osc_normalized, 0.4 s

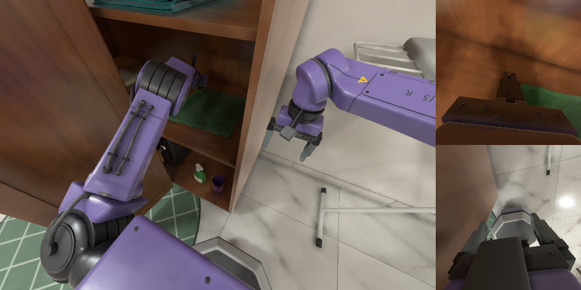R 458 0 672, 0 0 -100, 0 -100 0, 94. L 776 463 616, 83 16 -54, 17 -99 -3, 4. Camera 119 36 1018, 57 30 -76, 47 -88 0

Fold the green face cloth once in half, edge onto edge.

[0.000, 0.001, 0.000, 0.000, 0.000, 0.000, -1.00, 0.039, -0.275, 0.147, 0.020, 0.009, -0.052, 0.92]
